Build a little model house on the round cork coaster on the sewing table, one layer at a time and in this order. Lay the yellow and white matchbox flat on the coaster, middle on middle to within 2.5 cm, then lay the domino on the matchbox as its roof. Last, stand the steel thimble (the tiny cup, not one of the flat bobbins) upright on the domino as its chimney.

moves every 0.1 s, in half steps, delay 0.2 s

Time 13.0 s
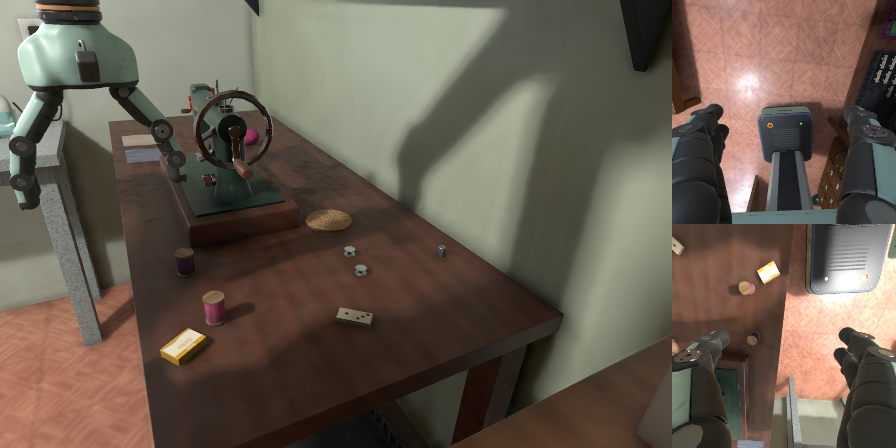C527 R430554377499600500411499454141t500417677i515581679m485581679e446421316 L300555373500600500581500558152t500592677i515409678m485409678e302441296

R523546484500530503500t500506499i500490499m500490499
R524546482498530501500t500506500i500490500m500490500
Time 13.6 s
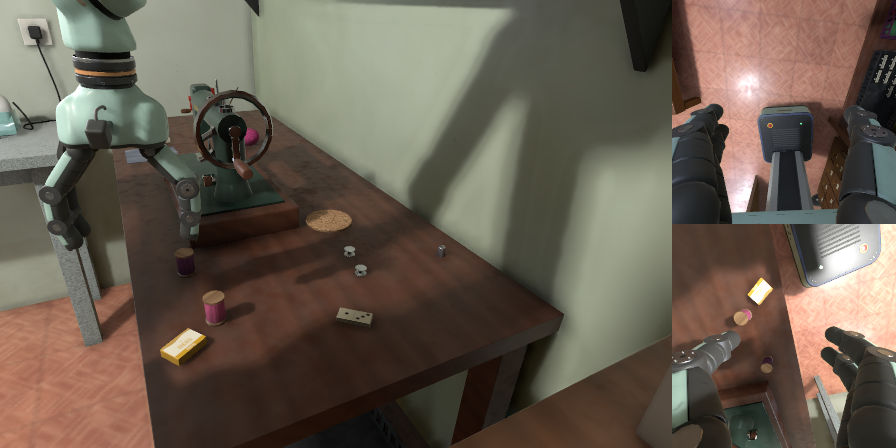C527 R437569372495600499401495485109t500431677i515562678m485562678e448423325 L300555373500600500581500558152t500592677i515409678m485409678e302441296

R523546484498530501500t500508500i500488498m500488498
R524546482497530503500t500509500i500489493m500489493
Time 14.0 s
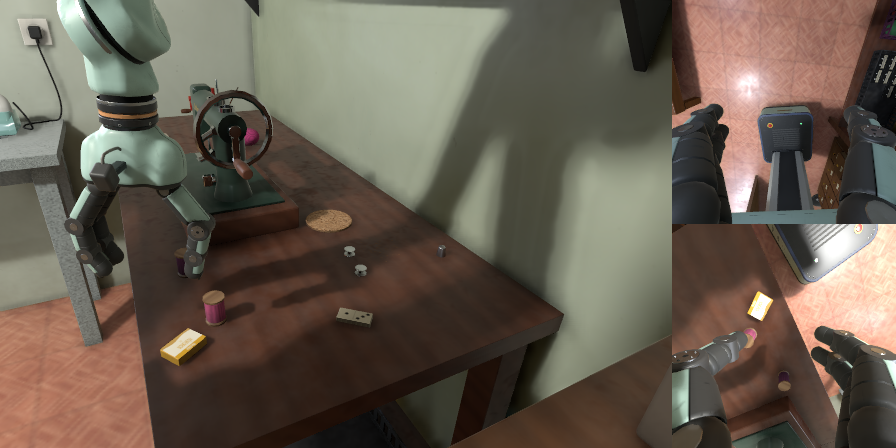C527 R441579368494600498400494507084t500441677i515547677m485547677e450427334 L300555373500600500581500558152t500592677i515409678m485409678e302441296

R523544484498530501500t500509496i500496492m500496492
R524546482497530503500t500510491i500497494m500497494
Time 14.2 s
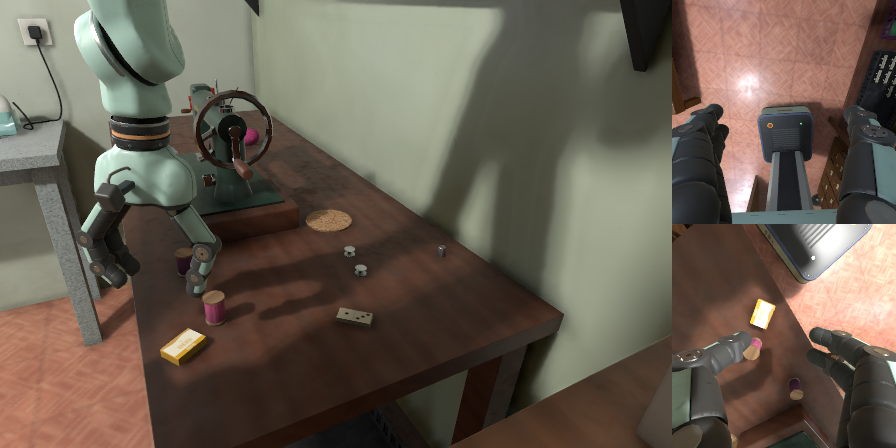C527 R444584366492600498402493518070t500446677i515539669m485539669e451429338 L300555373500600500581500558152t500592677i515409678m485409678e302441296

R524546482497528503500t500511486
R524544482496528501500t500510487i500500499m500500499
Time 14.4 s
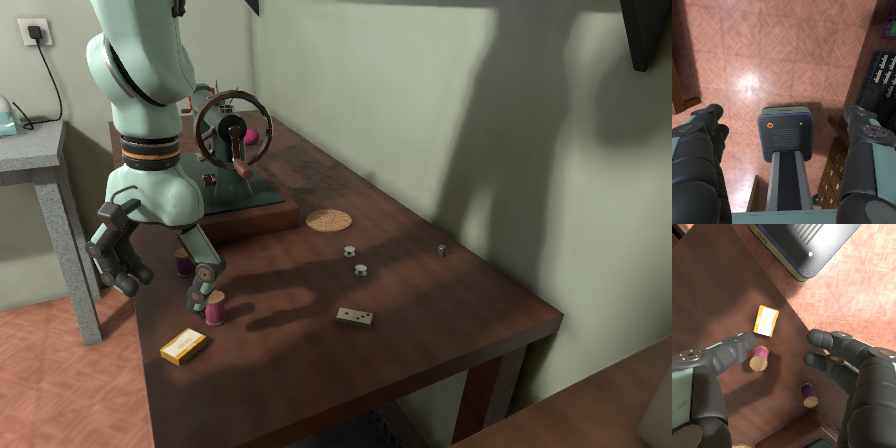C527 R446588365491600498405492529061t500453675i515536663m485536663e453432343 L300555373500600500581500558152t500592677i515409678m485409678e302441296

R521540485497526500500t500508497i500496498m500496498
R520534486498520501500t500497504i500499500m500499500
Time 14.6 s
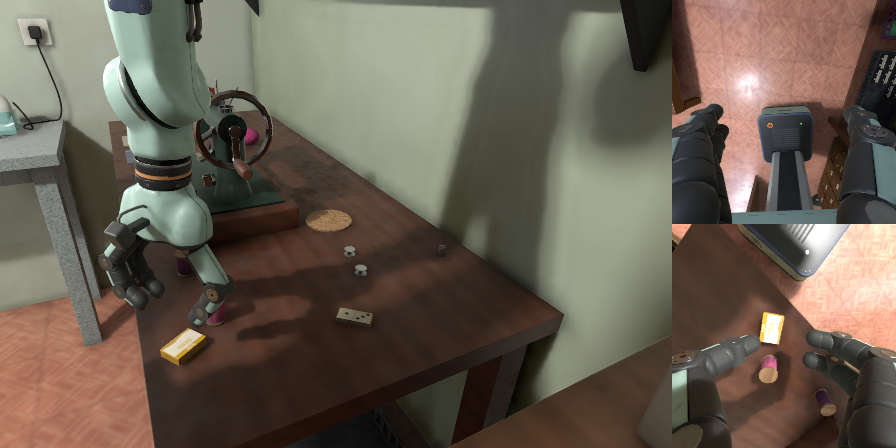C527 R449593363490599497408492539052t500460665i515535661m485535661e456436347 L300555373500600500581500558152t500592677i515409678m485409678e302441296

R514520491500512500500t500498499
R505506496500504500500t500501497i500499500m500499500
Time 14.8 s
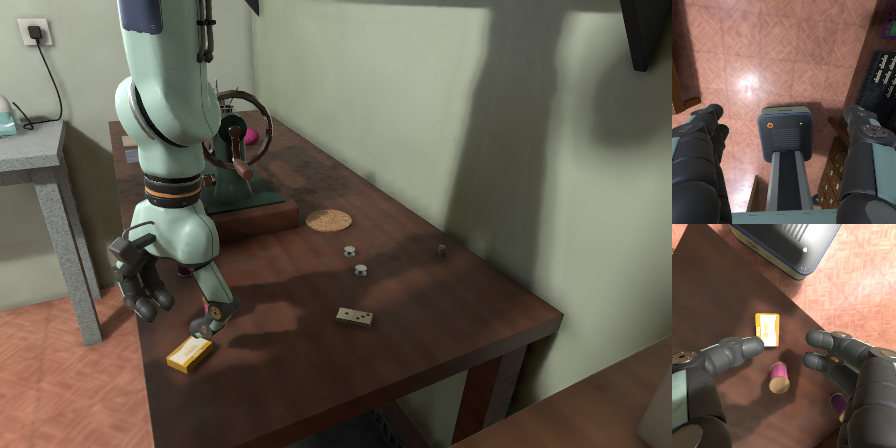C527 R451597361490599497412492547046t500465663i515533660m485533660e459439350 L300555373500600500581500558152t500592677i515409678m485409678e302441296

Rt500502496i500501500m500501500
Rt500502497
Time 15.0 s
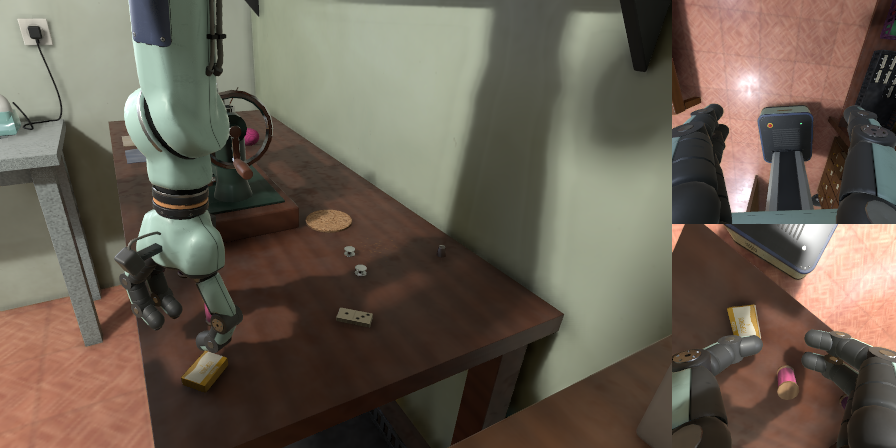C527 R452599360489599497414492550049t500462663i515533660m485533660e462442351 L300555373500600500581500558152t500592677i515409678m485409678e302441296

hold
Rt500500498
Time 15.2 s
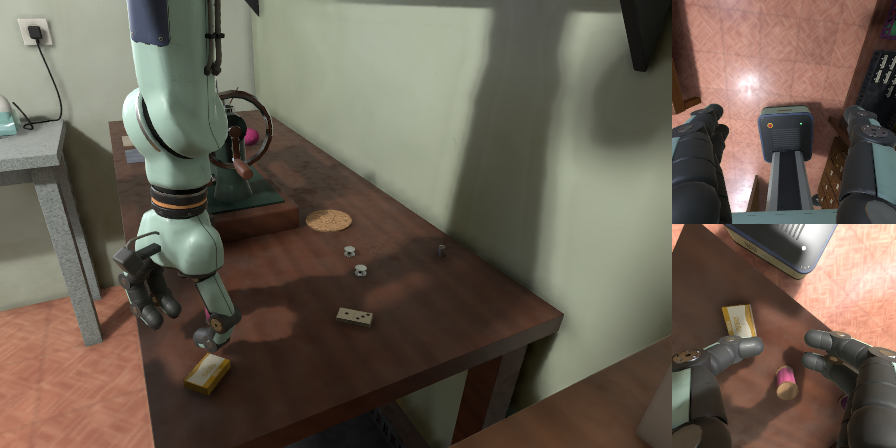C527 R452599360489599497414492550047t500464661i515533660m485533660e462442351 L300555373500600500581500558152t500592677i515409678m485409678e302441296

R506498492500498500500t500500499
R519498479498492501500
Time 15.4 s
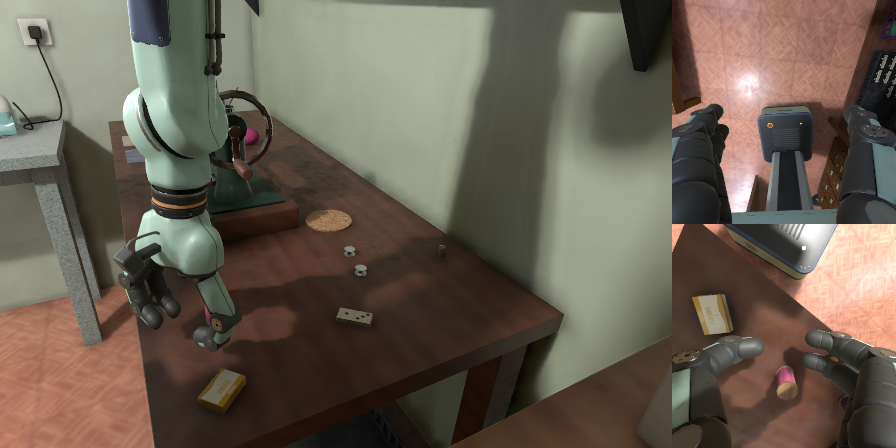C527 R452599360489599497414492550047t500465659i515534660m485534660e462442351 L300555373500600500581500558152t500592677i515409678m485409678e302441296

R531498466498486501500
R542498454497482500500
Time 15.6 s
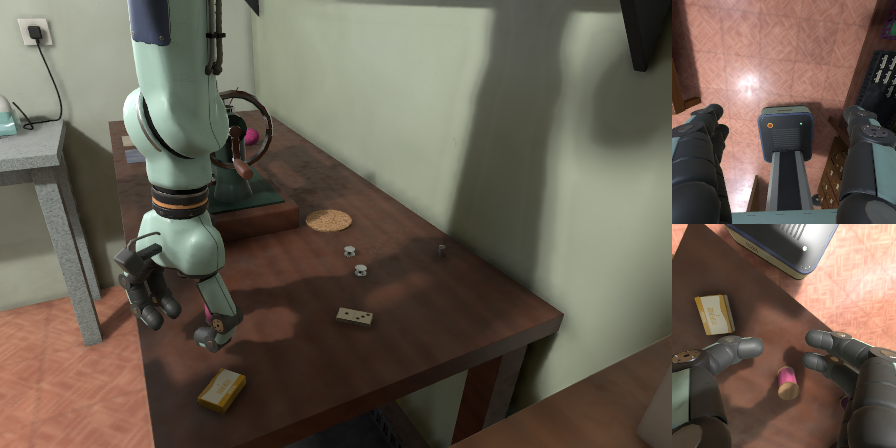C527 R453599359489599497413492549047t500465659i515534660m485534660e462442351 L300555373500600500581500558152t500592677i515409678m485409678e302441296

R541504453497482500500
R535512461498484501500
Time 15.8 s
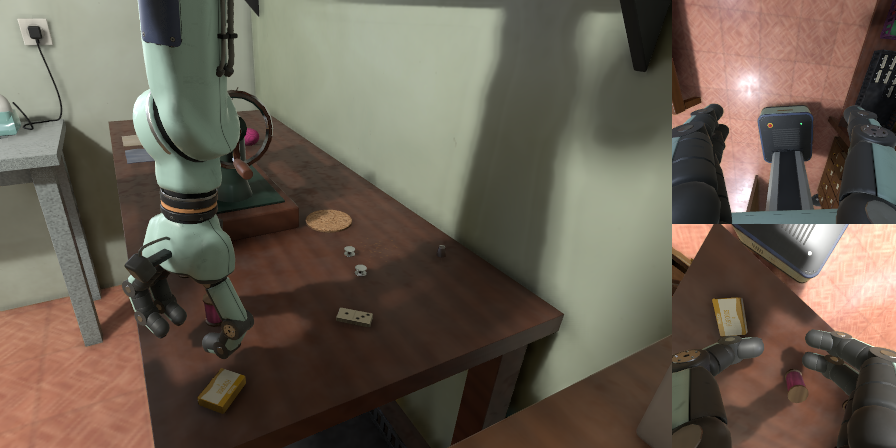C527 R457599355489599496411492544047t500465659i515534660m485534660e465441348 L300555373500600500581500558152t500592677i515409678m485409678e302441296

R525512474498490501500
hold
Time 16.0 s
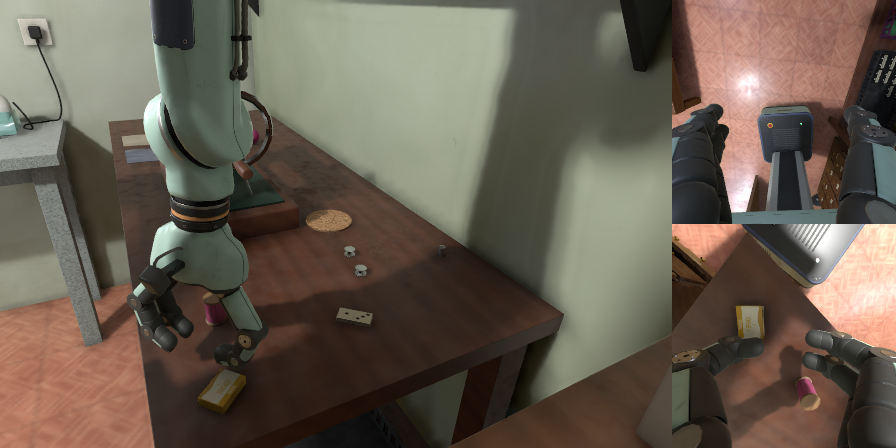C527 R461599350489599494408492538047t500465659i515534660m485534660e468442346 L300555373500600500581500558152t500592677i515409678m485409678e302441296

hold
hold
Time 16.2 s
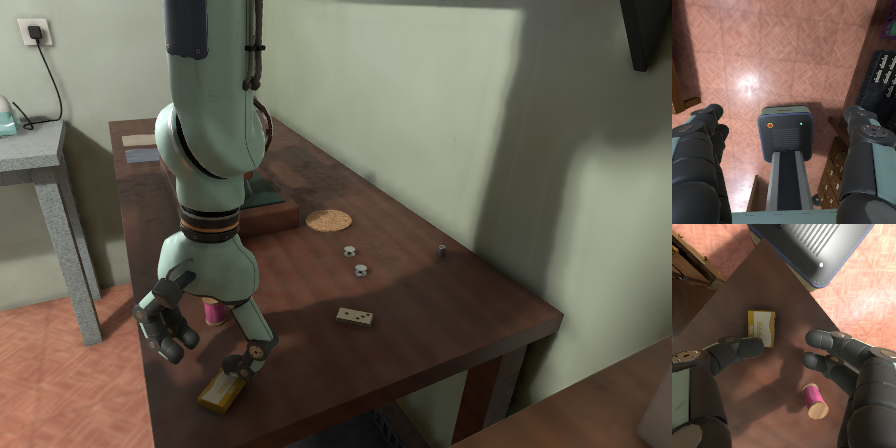C527 R463601348489599493407492535047t500465659i515534660m485534660e471443344 L300555373500600500581500558152t500592677i515409678m485409678e302441296

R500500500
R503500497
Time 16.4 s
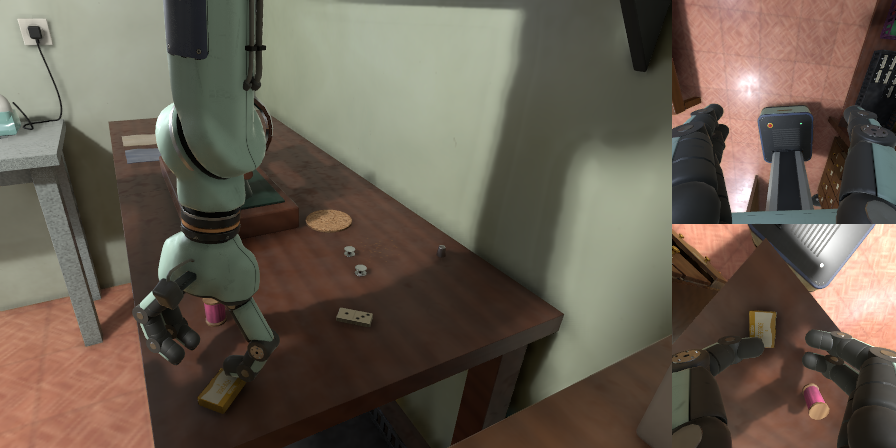C527 R463600348489599493407492535047t500465659i515534660m485534660e471443344 L300555373500600500581500558152t500592677i515409678m485409678e302441296

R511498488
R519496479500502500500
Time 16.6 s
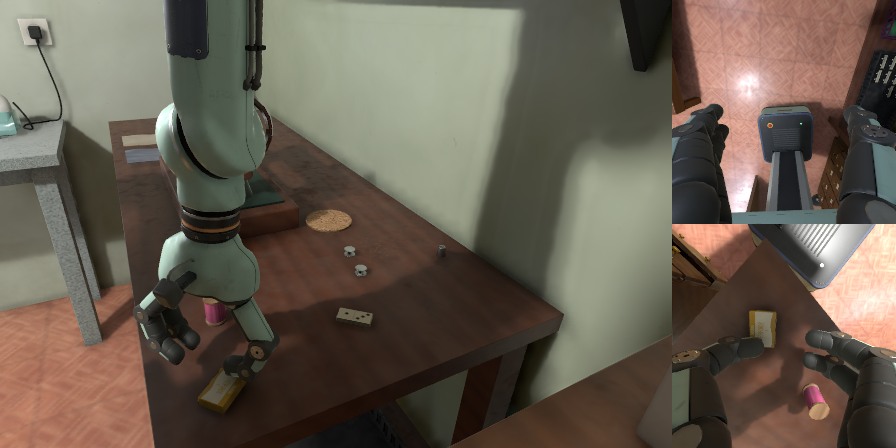C527 R463601348489599493407492535047t500465659i515534660m485534660e471443345 L300555373500600500581500558152t500592677i515409678m485409678e302441296

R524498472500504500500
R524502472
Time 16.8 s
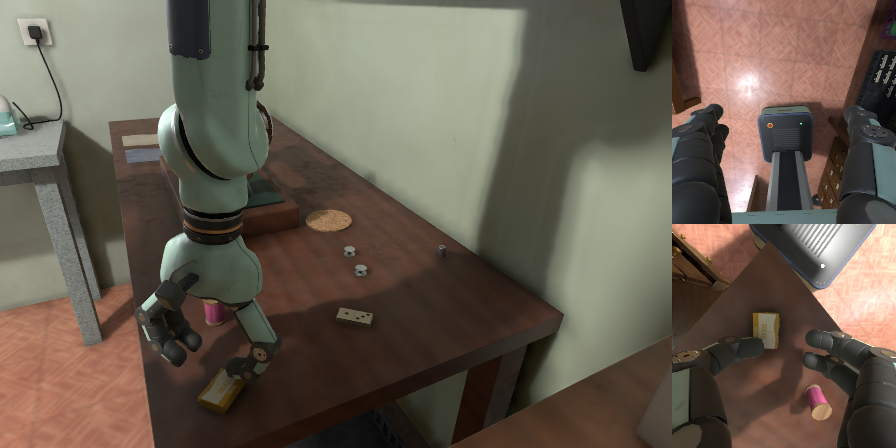C527 R465600347489599493407492535047t500465659i515534660m485534660e471443344 L300555373500600500581500558152t500592677i515409678m485409678e302441296

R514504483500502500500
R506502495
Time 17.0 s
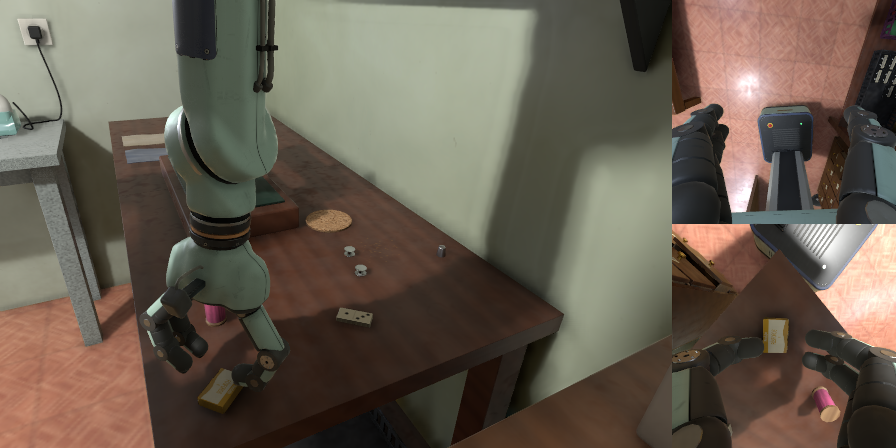C527 R467600344489599493407492537047t500465659i515534660m485534660e473443341 L300555373500600500581500558152t500592677i515409678m485409678e302441296

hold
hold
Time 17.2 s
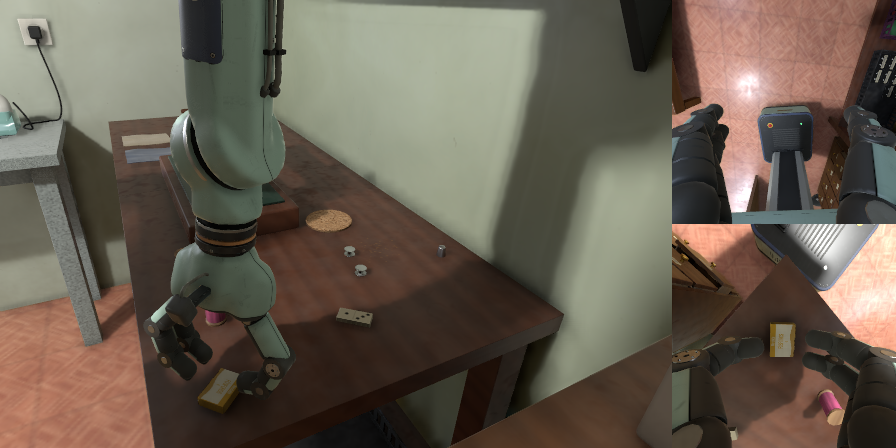C527 R468601342489599494408492537047t500465659i515534660m485534660e475443339 L300555373500600500581500558152t500592677i515409678m485409678e302441296

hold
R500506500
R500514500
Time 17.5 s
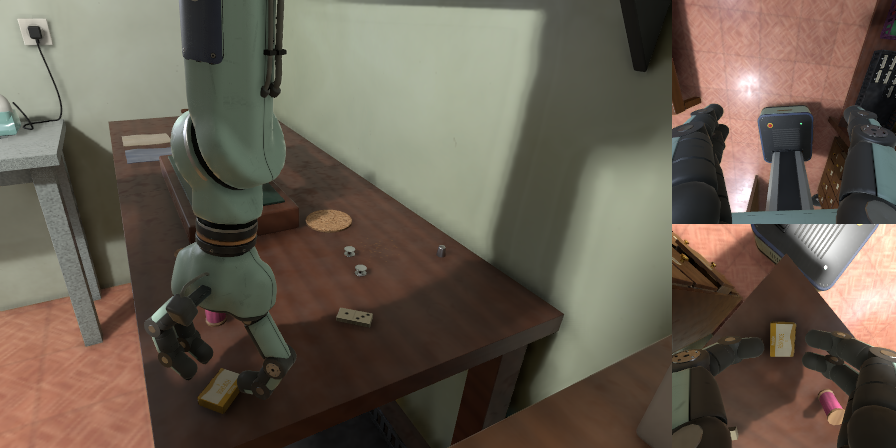C527 R469601342489599493408492537047t500465659i515534660m485534660e475443339 L300555373500600500581500558152t500592677i515409678m485409678e302441296

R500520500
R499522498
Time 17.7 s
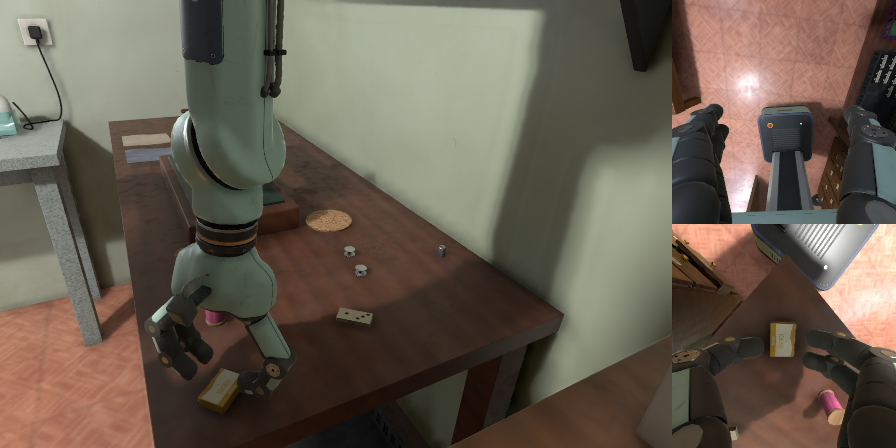C527 R469601342489599494408492537047t500465659i515534660m485534660e475443340 L300555373500600500581500558152t500592677i515409678m485409678e302441296

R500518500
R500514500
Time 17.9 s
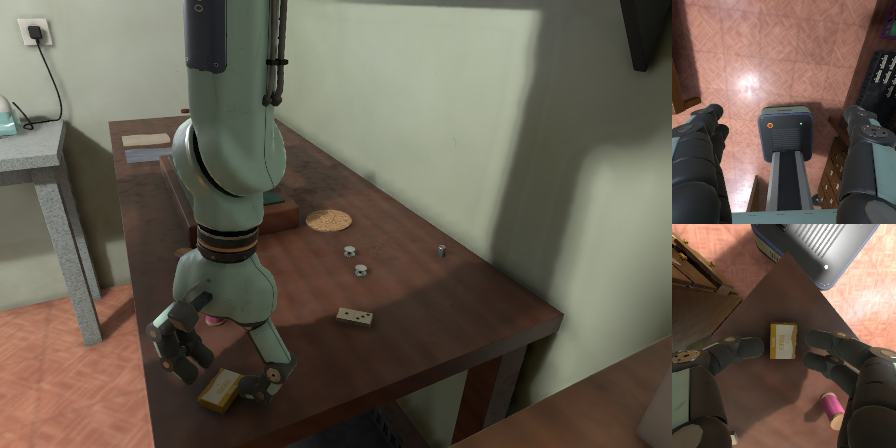C527 R469603342489599493408492537047t500465659i515534660m485534660e476445342 L300555373500600500581500558152t500592677i515409678m485409678e302441296

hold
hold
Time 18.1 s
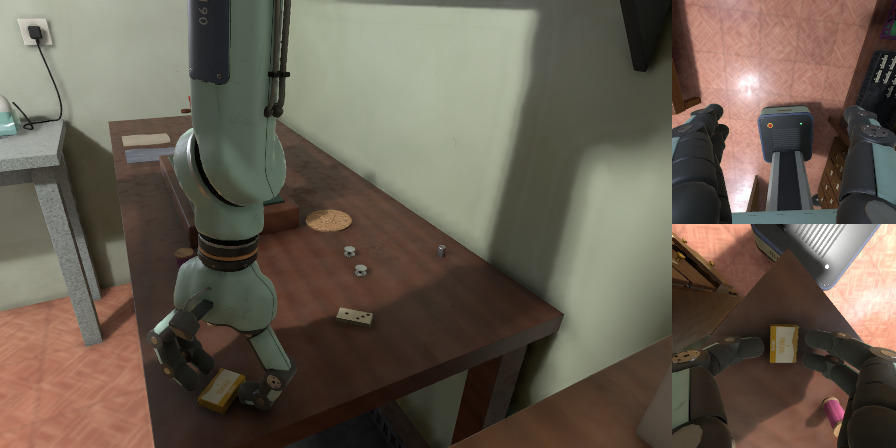C527 R469605342489599493408492537047t500465659i515534660m485534660e477447344 L300555373500600500581500558152t500592677i515409678m485409678e302441296

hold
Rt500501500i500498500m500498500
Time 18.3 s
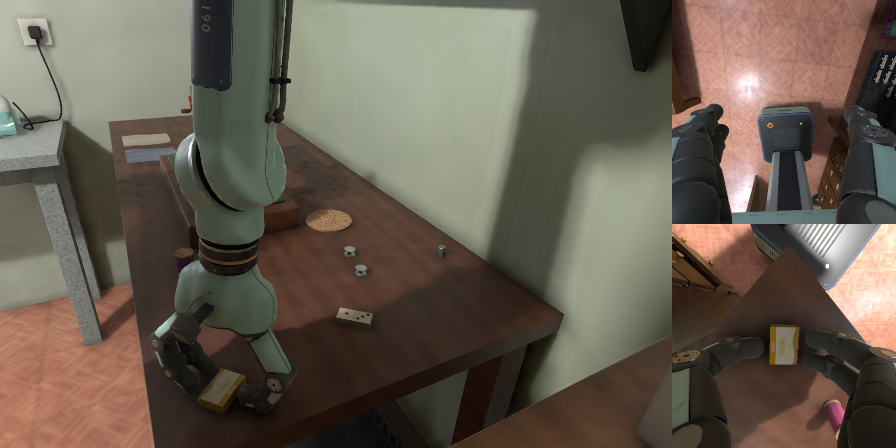C527 R469606342489599493408492537047t500465659i515534660m485534660e478448344 L300555373500600500581500558152t500592677i515409678m485409678e302441296

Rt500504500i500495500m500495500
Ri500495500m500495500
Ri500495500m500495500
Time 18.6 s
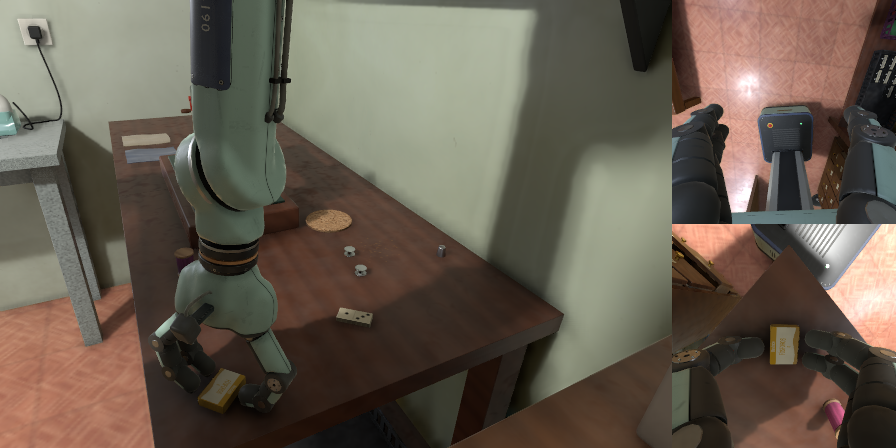C527 R469606342489599493408492537046t500465659i515533660m485533660e478448344 L300555373500600500581500558152t500592677i515409678m485409678e302441296

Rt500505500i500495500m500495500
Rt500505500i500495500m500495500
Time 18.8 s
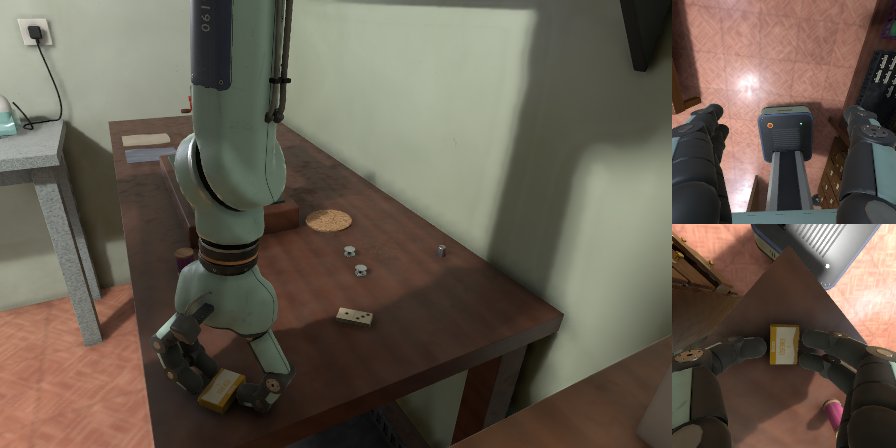C527 R469606342489599493408492537040t500468659i515530660m485530660e478448344 L300555373500600500581500558152t500592677i515409678m485409678e302441296

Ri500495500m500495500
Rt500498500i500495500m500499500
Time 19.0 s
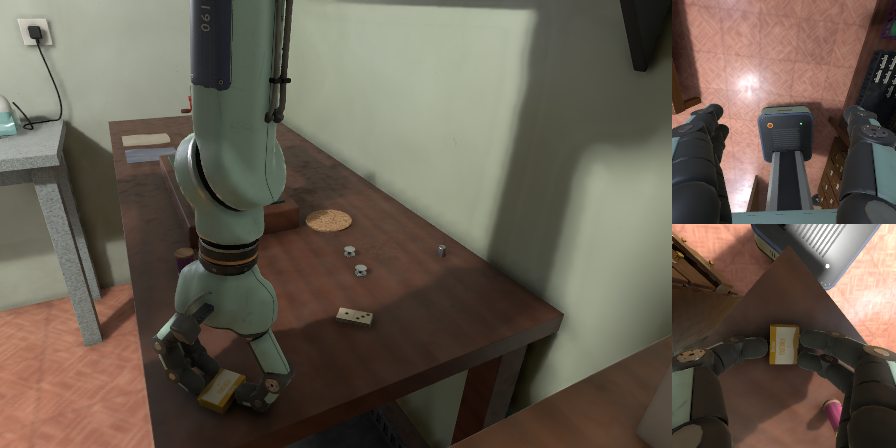C527 R469606342489599493408492537034t500470659i515527660m485527660e478448344 L300555373500600500581500558152t500592677i515409678m485409678e302441296

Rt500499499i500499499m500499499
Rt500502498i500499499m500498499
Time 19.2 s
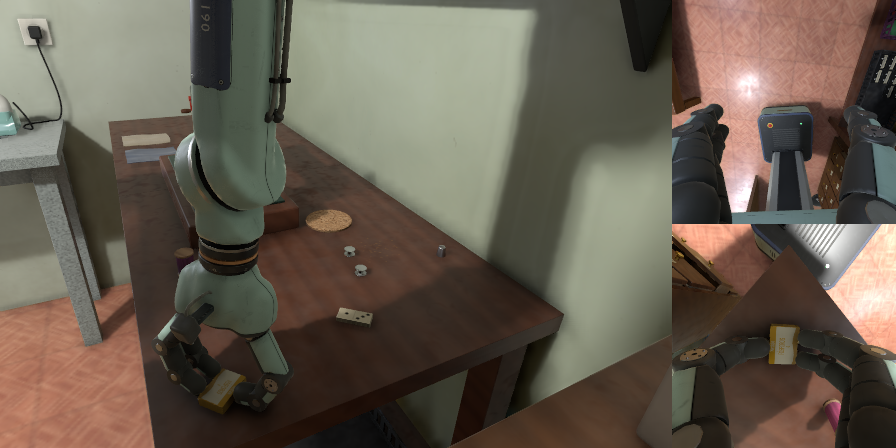C527 R469606342489599493408492537031t500472659i515525660m485525661e478448344 L300555373500600500581500558152t500592677i515409678m485409678e302441296

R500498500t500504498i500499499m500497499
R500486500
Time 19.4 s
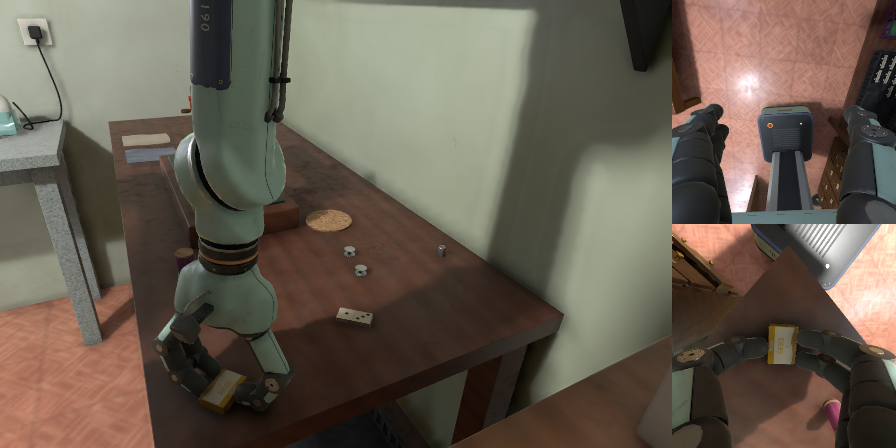C527 R469606342489599493408492537032t500470659i515524660m485525660e478448344 L300555373500600500581500558152t500592677i515409678m485409678e302441296

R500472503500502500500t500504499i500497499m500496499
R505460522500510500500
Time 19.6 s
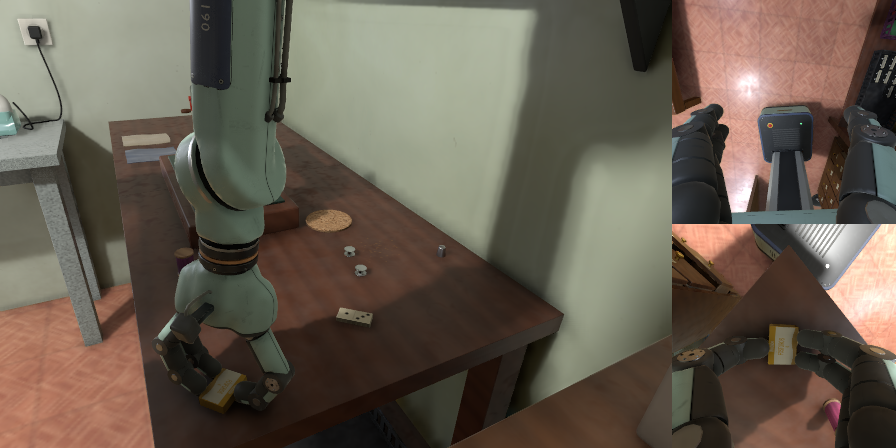C527 R469606342489599493408492537031t500471658i515524660m485525660e477448344 L300555373500600500581500558152t500592677i515409678m485409678e302441296

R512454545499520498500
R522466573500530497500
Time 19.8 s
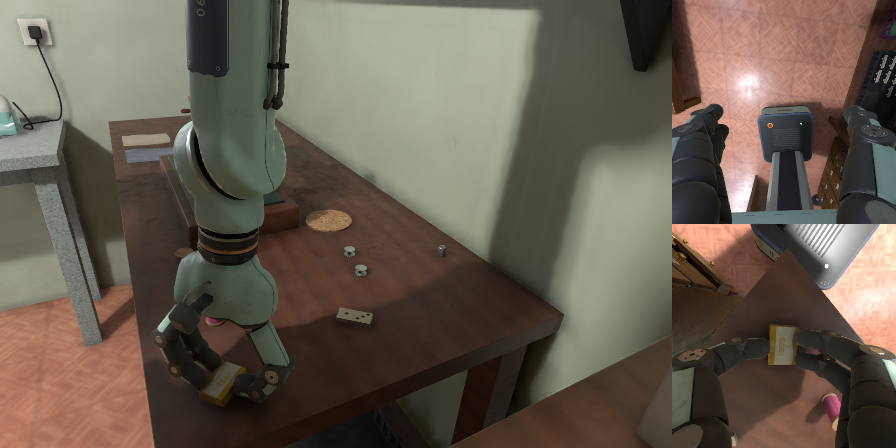C527 R469602343489599494408492539030t500472658i515523660m485525660e476446342 L300555373500600500581500558152t500592677i515409678m485409678e302441296

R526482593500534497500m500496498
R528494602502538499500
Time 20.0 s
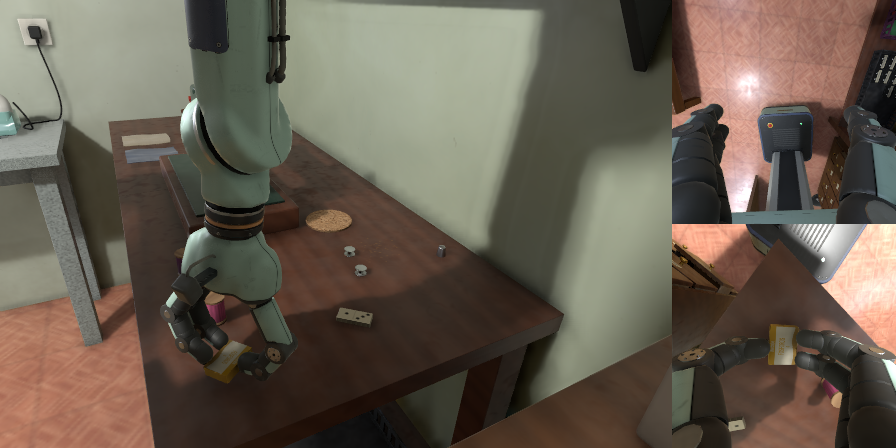C527 R471597349489599494412493546030t500472658i515523660m485525660e473442339 L300555373500600500581500558152t500592677i515409678m485409678e302441296

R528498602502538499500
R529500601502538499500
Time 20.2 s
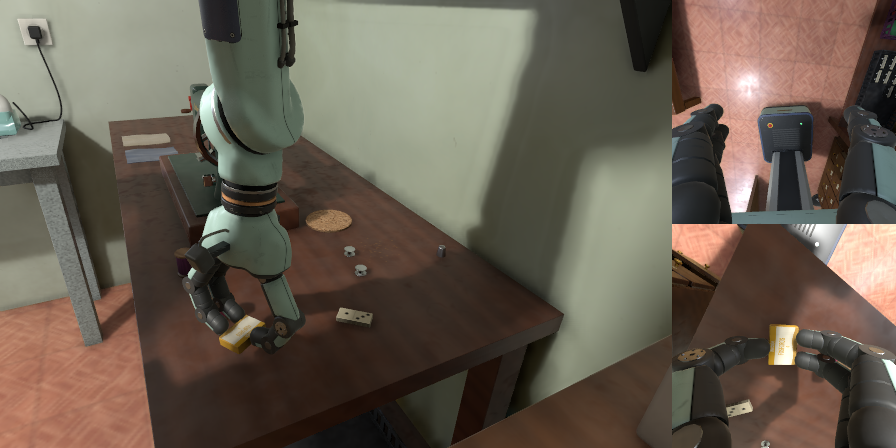C527 R473596359490599496418494557030t500472658i515523660m485524660e472441340 L300555373500600500581500558152t500592677i515409678m485409678e302441296

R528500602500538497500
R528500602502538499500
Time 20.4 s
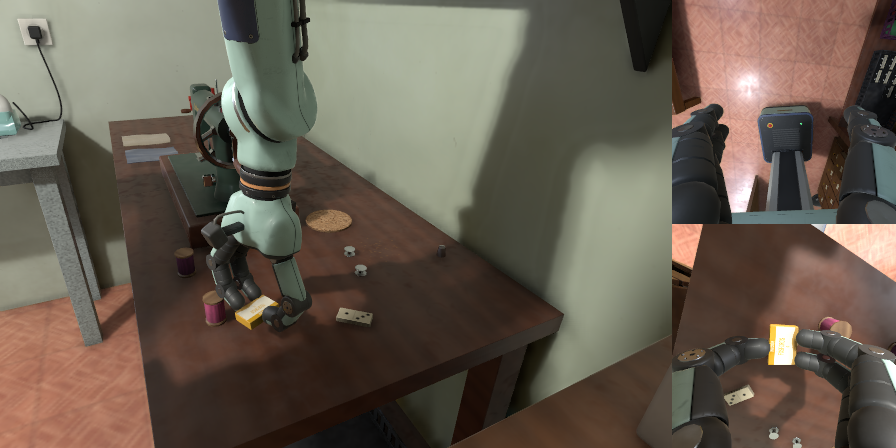C527 R476596370490599497427494568030t500472658i515523660m485524660e472443343 L300555373500600500581500558152t500592677i515409678m485409678e302441296

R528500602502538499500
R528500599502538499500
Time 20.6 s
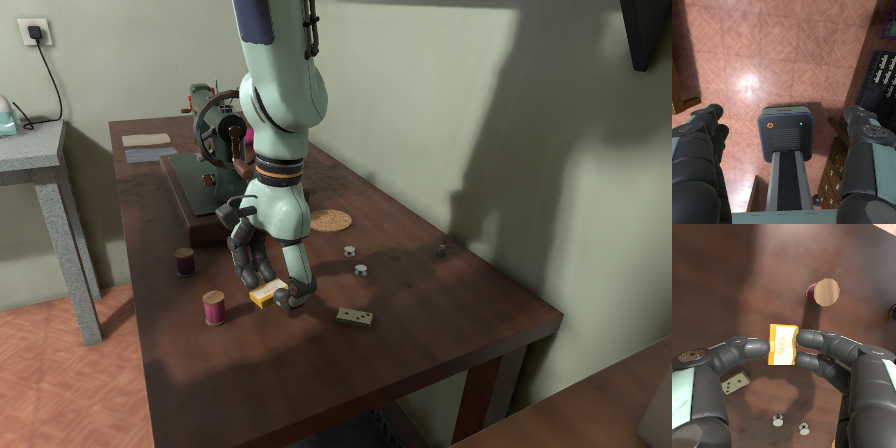C527 R479596380490599499438495578030t500472658i515523660m485524660e472445347 L300555373500600500581500558152t500592677i515409678m485409678e302441296

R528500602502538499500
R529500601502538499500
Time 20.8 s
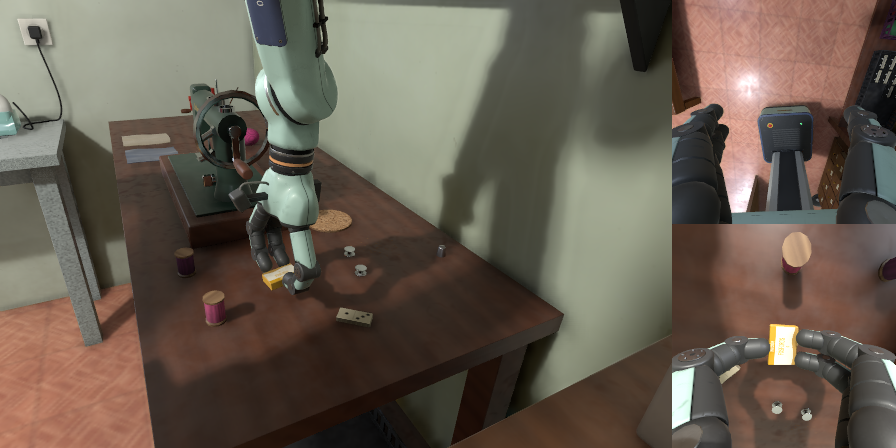C527 R482596391490600500449495586030t500472658i515523660m485524660e472448351 L300555373500600500581500558152t500592677i515409678m485409678e302441296

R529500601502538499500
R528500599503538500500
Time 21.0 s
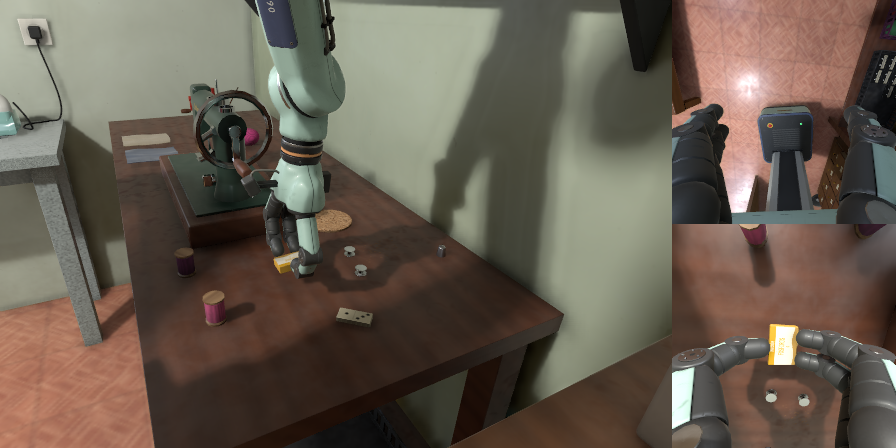C527 R485596402490600502462495592030t500472658i515523660m485524660e471452356 L300555373500600500581500558152t500592677i515409678m485409678e302441296

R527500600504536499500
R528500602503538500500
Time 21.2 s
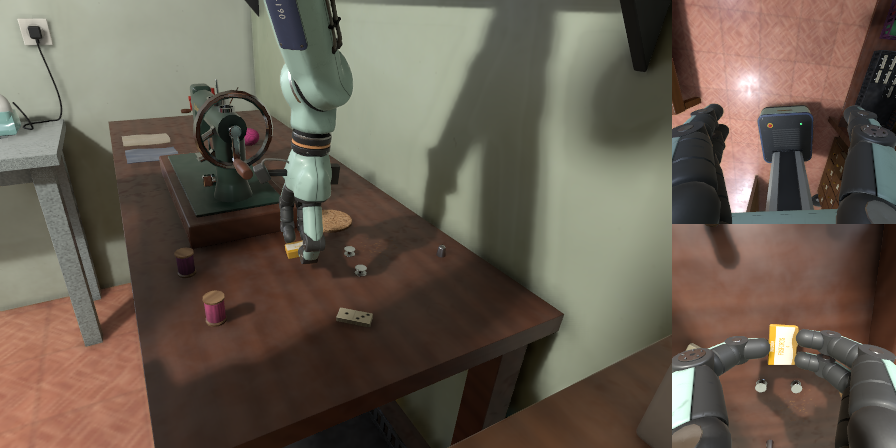C527 R488596412491600503475495597030t500472658i515523660m485524660e471456360 L300555373500600500581500558152t500592677i515409678m485409678e302441296

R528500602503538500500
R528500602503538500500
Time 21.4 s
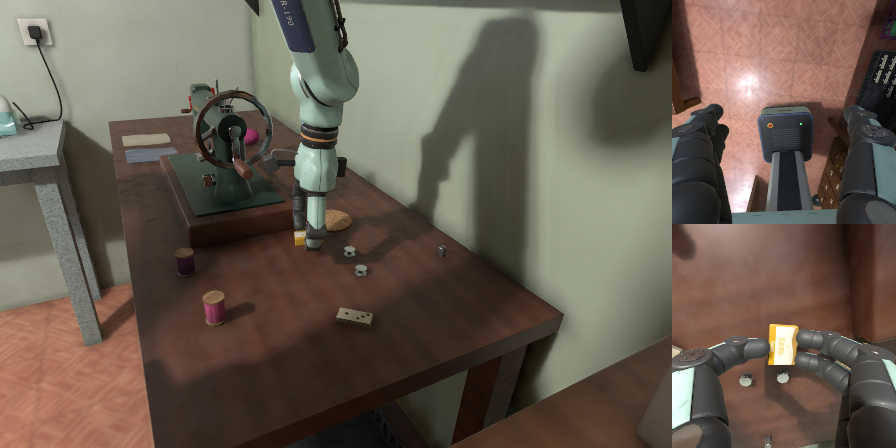C527 R491596423491599505488494599030t500472658i515523660m485524660e470460365 L300555373500600500581500558152t500592677i515409678m485409678e302441296

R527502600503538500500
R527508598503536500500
